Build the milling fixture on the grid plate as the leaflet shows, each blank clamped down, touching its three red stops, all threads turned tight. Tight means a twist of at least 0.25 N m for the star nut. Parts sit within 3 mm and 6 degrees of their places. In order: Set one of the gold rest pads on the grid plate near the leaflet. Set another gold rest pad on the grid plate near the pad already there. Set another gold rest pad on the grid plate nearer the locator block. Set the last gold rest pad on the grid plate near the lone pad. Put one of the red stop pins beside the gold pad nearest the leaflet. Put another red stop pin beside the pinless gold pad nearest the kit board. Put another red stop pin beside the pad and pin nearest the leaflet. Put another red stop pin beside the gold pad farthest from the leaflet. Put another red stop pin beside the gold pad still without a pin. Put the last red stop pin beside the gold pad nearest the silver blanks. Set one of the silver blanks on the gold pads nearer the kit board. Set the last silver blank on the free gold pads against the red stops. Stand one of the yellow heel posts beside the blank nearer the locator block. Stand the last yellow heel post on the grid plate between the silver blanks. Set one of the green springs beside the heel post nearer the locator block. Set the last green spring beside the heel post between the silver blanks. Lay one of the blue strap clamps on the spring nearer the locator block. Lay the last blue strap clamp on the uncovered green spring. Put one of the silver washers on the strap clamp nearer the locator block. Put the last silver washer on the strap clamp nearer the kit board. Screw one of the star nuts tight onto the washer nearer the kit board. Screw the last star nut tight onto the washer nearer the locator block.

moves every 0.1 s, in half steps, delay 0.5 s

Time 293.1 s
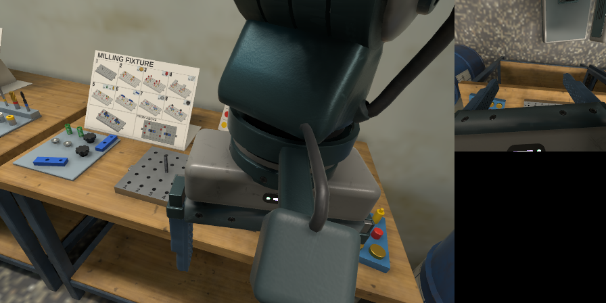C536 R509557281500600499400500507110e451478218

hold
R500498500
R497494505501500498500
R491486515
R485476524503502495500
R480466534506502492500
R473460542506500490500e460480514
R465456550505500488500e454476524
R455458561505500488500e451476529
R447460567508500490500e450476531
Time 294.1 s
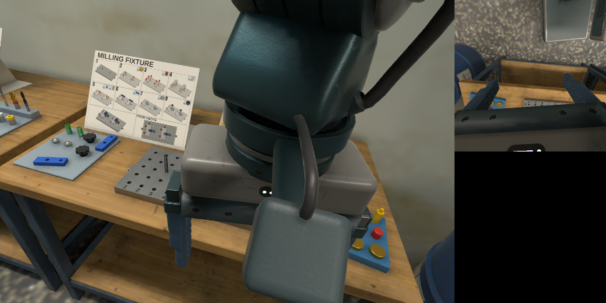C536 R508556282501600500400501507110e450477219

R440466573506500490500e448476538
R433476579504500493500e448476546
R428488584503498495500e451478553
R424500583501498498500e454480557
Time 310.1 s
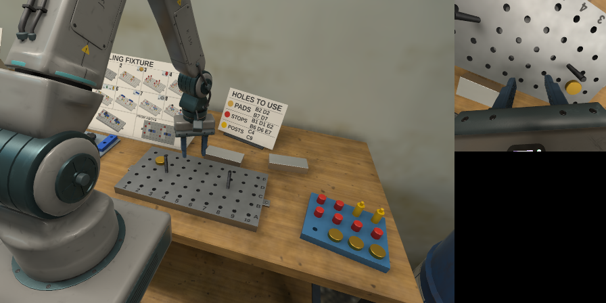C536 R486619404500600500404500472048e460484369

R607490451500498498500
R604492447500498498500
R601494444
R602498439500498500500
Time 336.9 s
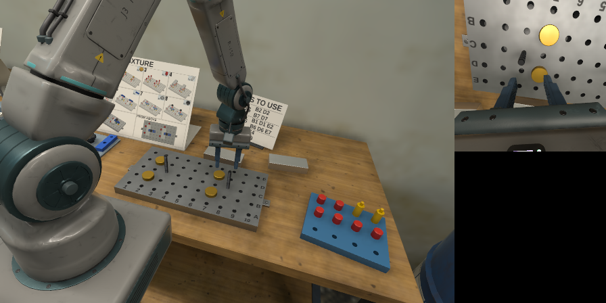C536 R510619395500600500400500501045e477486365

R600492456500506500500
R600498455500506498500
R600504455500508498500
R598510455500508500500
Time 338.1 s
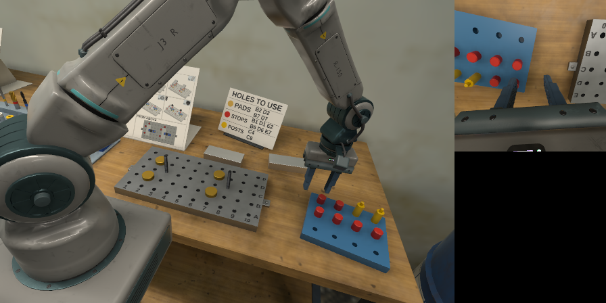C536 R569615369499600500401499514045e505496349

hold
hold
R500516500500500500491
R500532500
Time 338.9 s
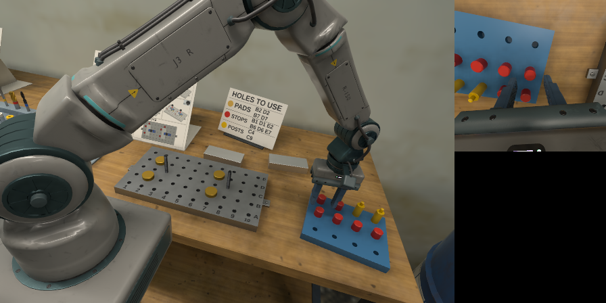C536 R574624367500600500401500515045e512505350

hold
hold
R500500500500500500476
hold
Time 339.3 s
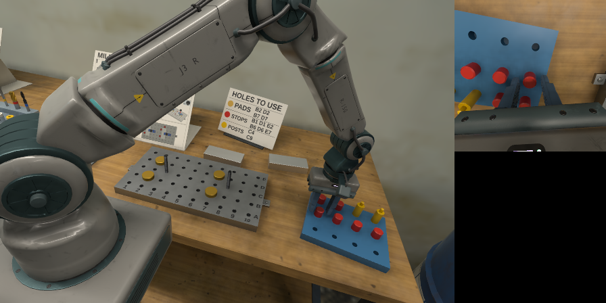C536 R574631367500600500401500515036e515509350

hold
hold
hold
hold
R499476502
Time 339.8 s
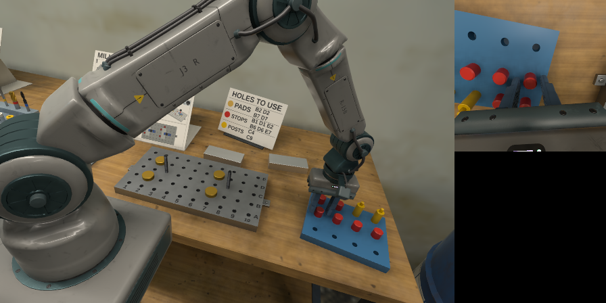C536 R574631367500600500401500515022e515509350

R493454504
R468436512
R439436521500502500500
R417442531e432436515
R405454534500502500500e428442518
R398464538500502502500
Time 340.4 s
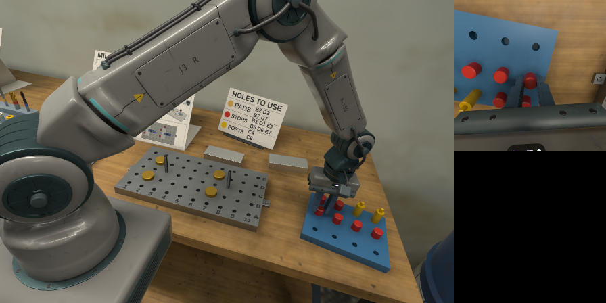C536 R574628367500600500401500515022e515508350

R398468538
R396472538499502502500
R394476539498504500500
R394480539
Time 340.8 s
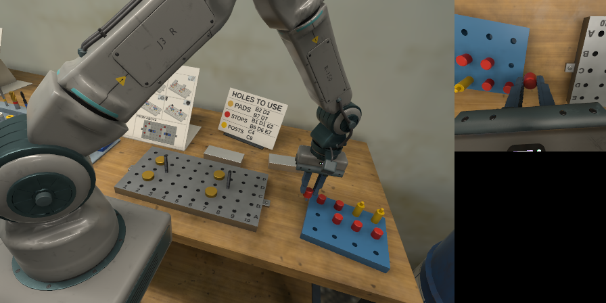C536 R561616372501600500401501516022e504496351

R394482539500502500500
R394486539500502502500
R394488539
R394490539500502502500
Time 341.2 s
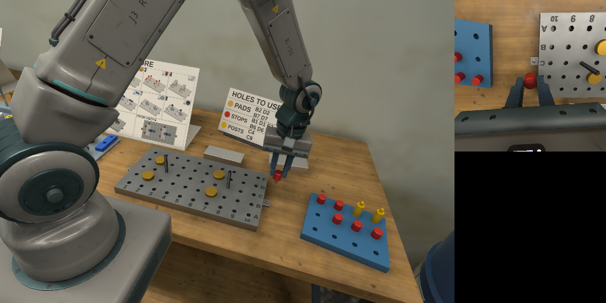C536 R540610379500600500402500518022e489486353

R392492539
R392496539500502500500
R392498539500504500500
R392502539
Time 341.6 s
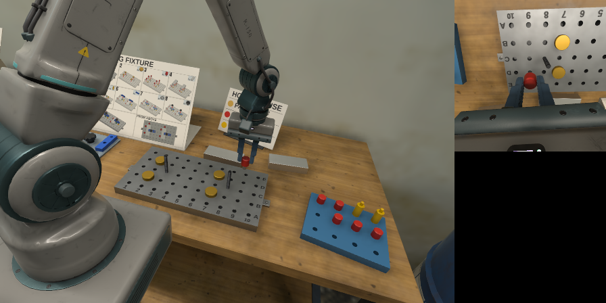C536 R518607387500600500402500520022e475479355

R394504539500502502500
R394508537
R392512539500502502500
R392518539500502500500
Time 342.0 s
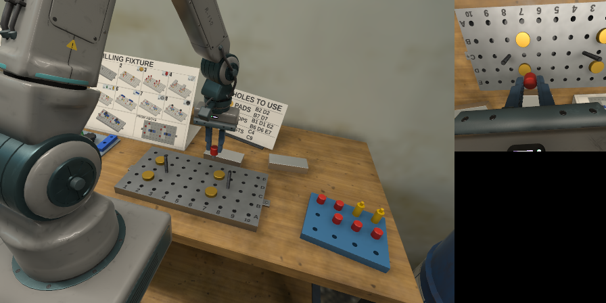C536 R496605395501600500402501521022e463476355

R396524538500502500500
R401536535500502500500e447524542
R409548533500502502500e450532547
R434554525500502502500e467534549
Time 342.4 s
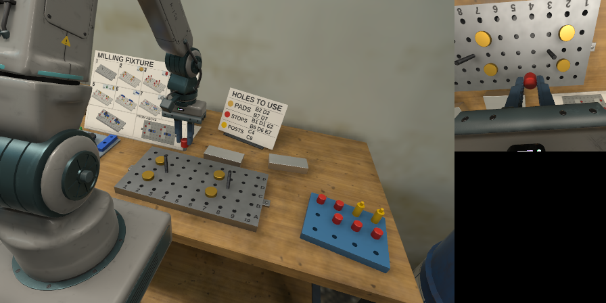C536 R474607403500600500403500523022e453475358

R462552514
R486544503
R496534501
R500518500
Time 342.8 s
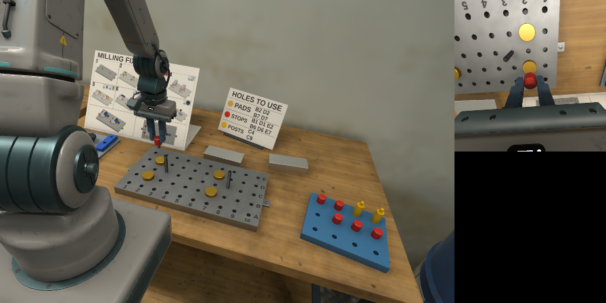C536 R453613410501600500403501525022e442478364

hold
hold
hold
R504506501
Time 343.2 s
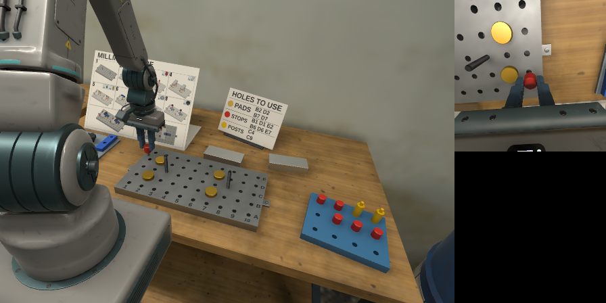C536 R445623413500600500403500525022e437485374

R506512500
R504518501
R502518500
R500520500
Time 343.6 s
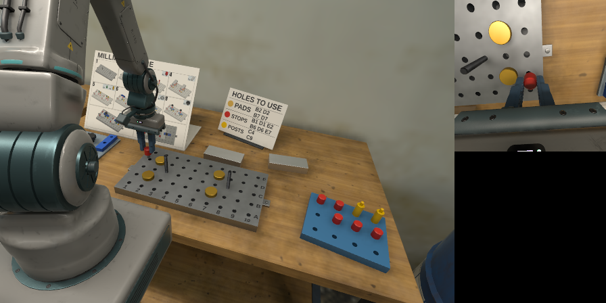C536 R445625413500600500403500525022e438487375

R500520500
R500512500
hold
hold
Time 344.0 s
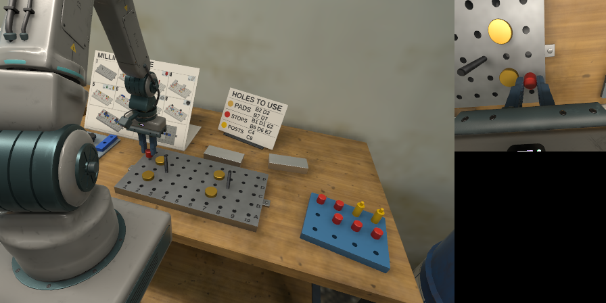C536 R446627413500600500403500525022e439488377

R500502500500502500510
hold
R500502500500500500500
hold
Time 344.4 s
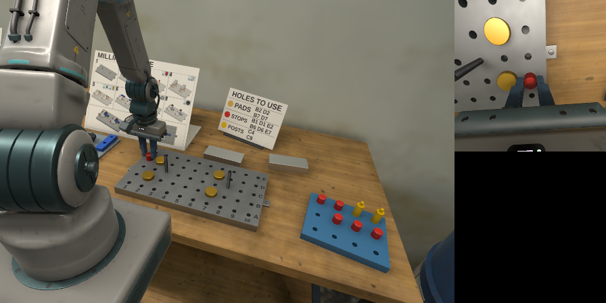C536 R446630413500600500403500525022e439490380

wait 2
R510478498500500500504
R521456495
R552446487
R583454479500498500500
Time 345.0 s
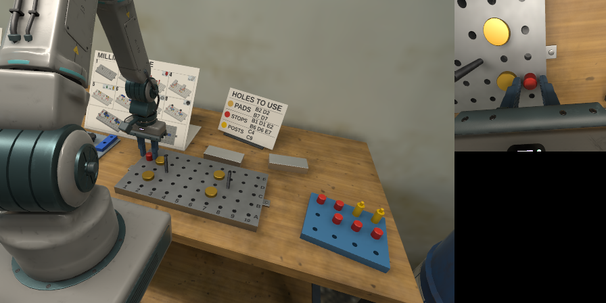C536 R446631413500600500403500526032e439491380

R605462474
R608470471500496500500
R608474471
R611478472
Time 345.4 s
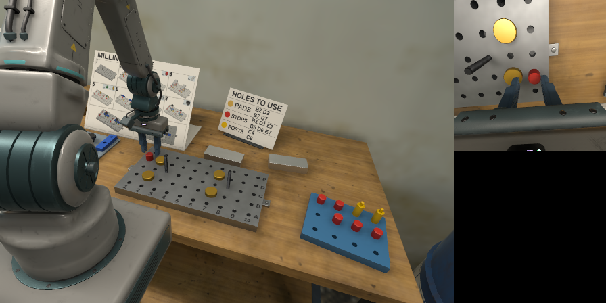C536 R449625413500600500403500526036e440488377

R613480472500498498500
R613484472
R610486471500498500500
R611488472500496500500
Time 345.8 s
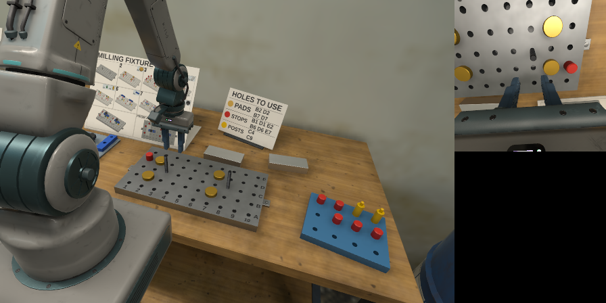C536 R470617407500600500403500524036e451482369

R612490470
R610490471
R610492471500498498500
R612494470
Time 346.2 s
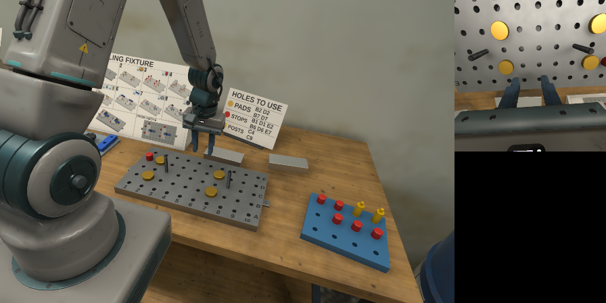C536 R493614402500600500403500523036e463480364

R612498470500498500500
R613498472500498500500
R613502472e554532495
R610504471500498498500
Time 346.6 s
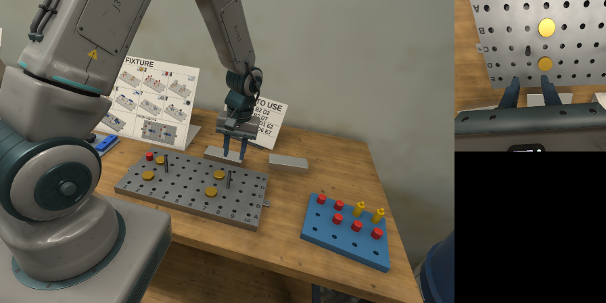C536 R516611396500600500402500521036e476482360

R610508471500496498500
R610510471
R610516471
R605524474500498500500
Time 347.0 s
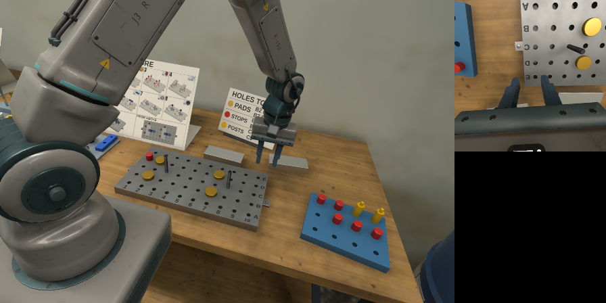C536 R539611390499600500402500519036e488487357

R589536478
R570544483
R539542490501498498500
R514534497
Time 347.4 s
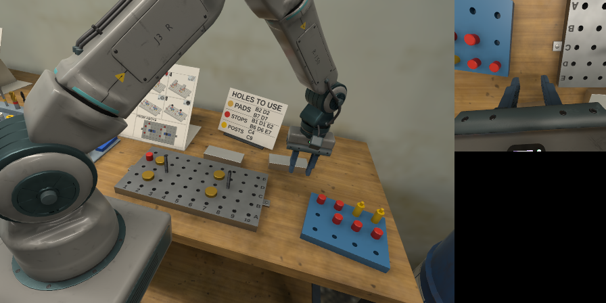C536 R562613384500600500401500517036e500495355

R500518500
hold
hold
hold
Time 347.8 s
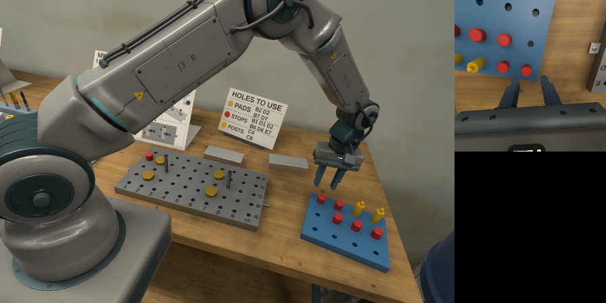C536 R579620380499600499401499516036e513508353

R500500500
R500510500
R500526500
R500536500
R500534500
R500522500
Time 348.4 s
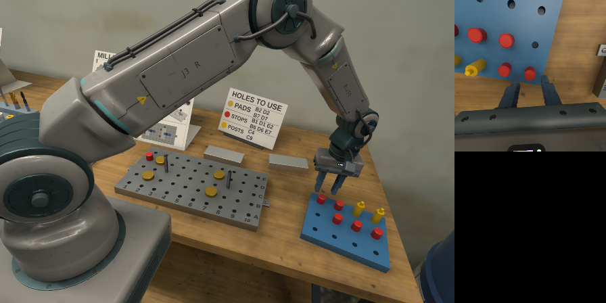C536 R580624379500600500401500515036e515511353

R500510498
hold
R500500500
hold
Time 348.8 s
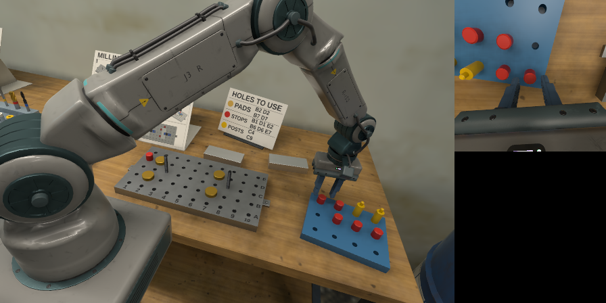C536 R580628379500600500401500515036e516514354

R500500500500500500476
R500500500
hold
hold
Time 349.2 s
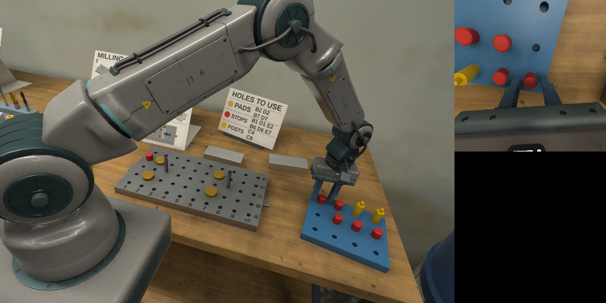C536 R580631379500600500401500515036e517515354

hold
hold
R498476500
R492452502
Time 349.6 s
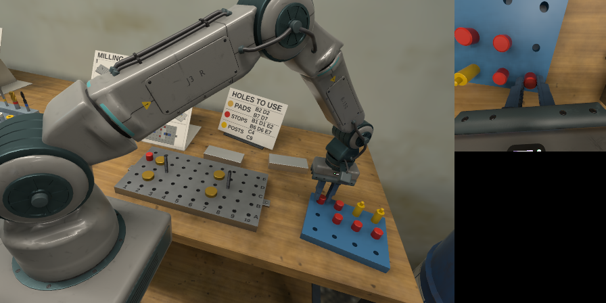C536 R580631379500600500401500515022e517516354

R466436504
R434436506500502500500
R410442510
R398452511498502500500
R392464513499502502500
R390470513
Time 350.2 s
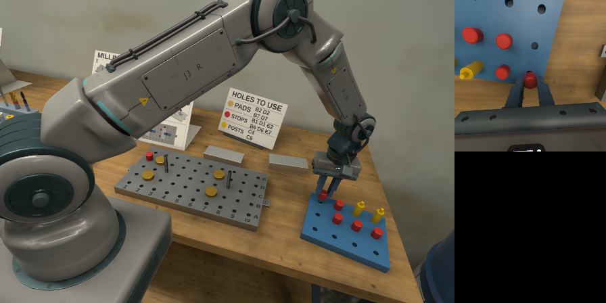C536 R579625380500600500401500515022e515512354

R387474512500502502500
R387476512500504500500
R387478512
R386482514499502502500
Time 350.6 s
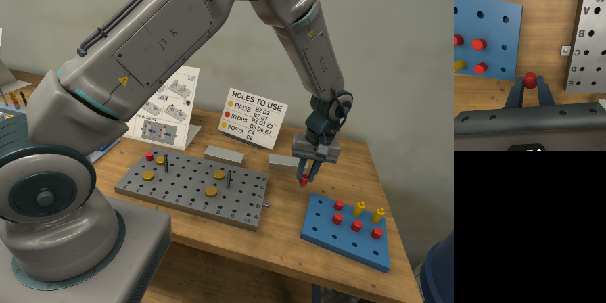C536 R560614382501600500401501517022e503497353

R386486514499502502500
R386488512
R386490512500502500500
R386492512
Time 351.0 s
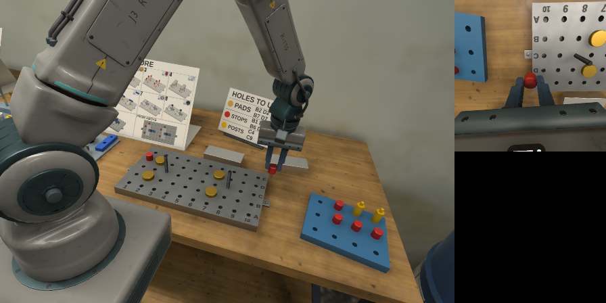C536 R537609384501600500402501519022e489485353

R386496514500502502500
R386498514500504502500
R386500512
R384504512
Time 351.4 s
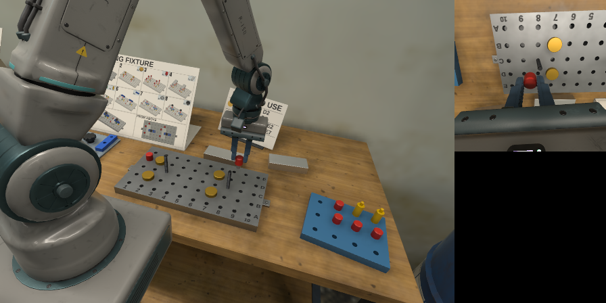C536 R513606386500600500402500520022e475478352

R384508512500502500500
R386512512
R387516512500504502500
R388524513
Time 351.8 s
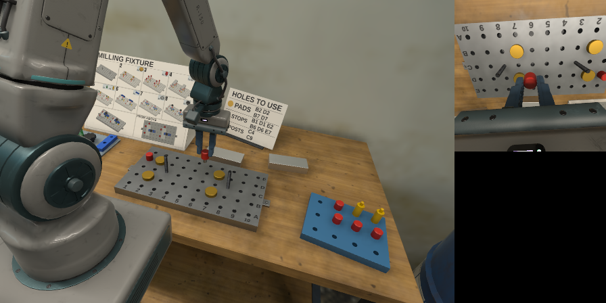C536 R489605389500600500403500523022e462473350

R392536513499502502500e448516540
R400546511
R428552508500502500500
R458554504
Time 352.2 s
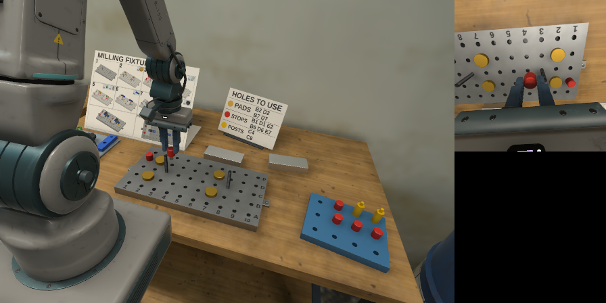C536 R466607391501600500403501524022e451472350

R484546502
R496534501
R500518500
hold
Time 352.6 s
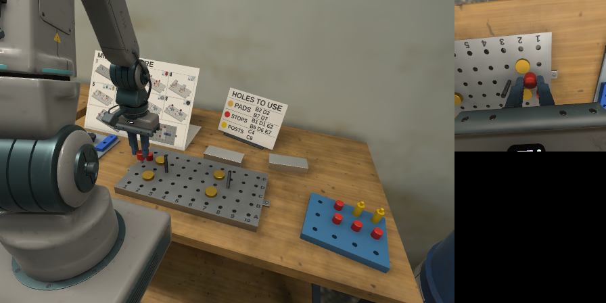C536 R444615394500600499403501525022e441475358

hold
hold
R502506500
R500514500
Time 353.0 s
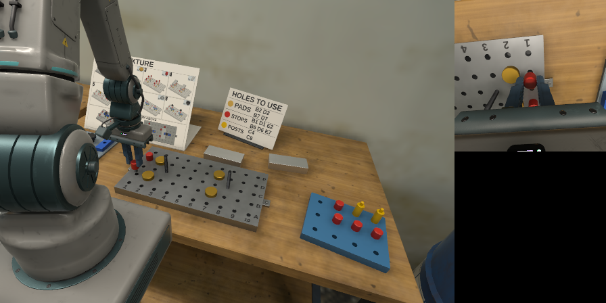C536 R441624394501600500403501526022e438481368

R500518500
R500518500
R500520500
R500520500500500502500
R500512500
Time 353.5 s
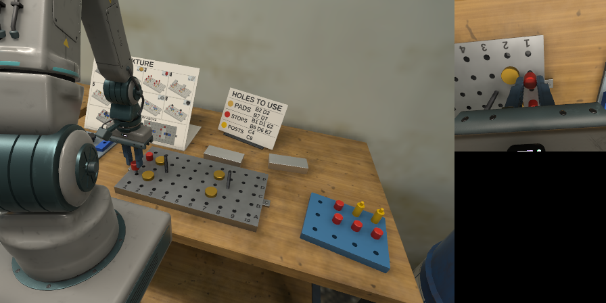C536 R441625394500600500403500526022e438481369

R500504500
hold
hold
R500502500500500500514
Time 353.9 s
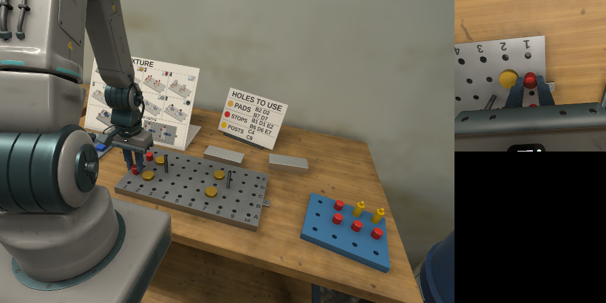C536 R441629394501600500403501526022e439484373

hold
hold
hold
hold
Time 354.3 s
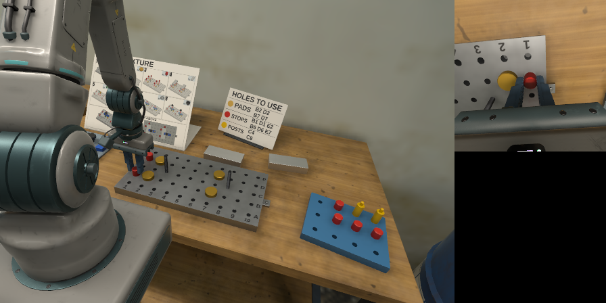C536 R441630394500600500403500526022e440485374

hold
R508478498
R521458495
R554450486500498500500
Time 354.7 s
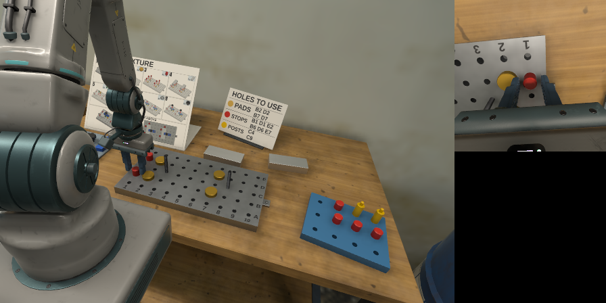C536 R441630394500600500403500526036e440486374

R584456481
R604464478500498500500
R609470475
R609474475500498498500
R612478476500498498500
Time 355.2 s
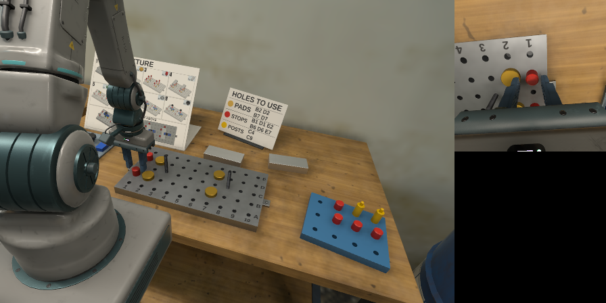C536 R443626394500600500403500526036e441482370

R611482474500498498500
R611484474500498500500
R612486476500498500500
R611488474500498498500
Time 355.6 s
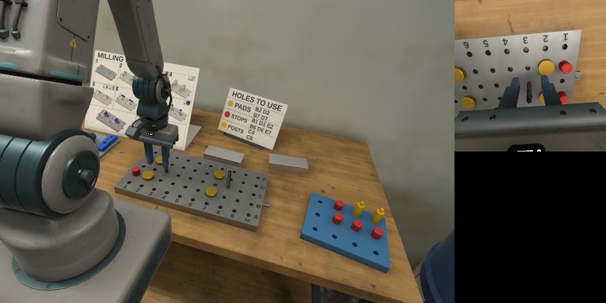C536 R462618389499600500403499524036e453477360

R611488474500496498500
R611490474
R611492474500498500500
R611494474
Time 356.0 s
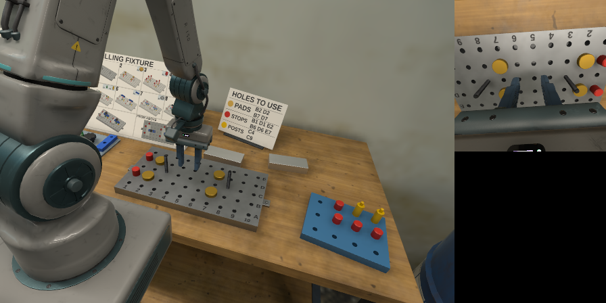C536 R485614384500600500403500523036e465475353

R611494474500498498500
R611498474500498498500
R611500474
R611500474500498500500
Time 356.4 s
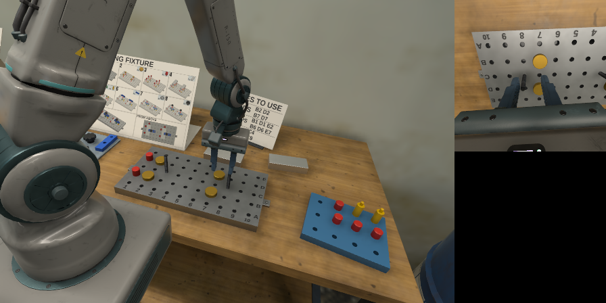C536 R508612379500600500402500521036e476477348

R611502474
R611504474500498498500
R609508475500496498500
R609512475
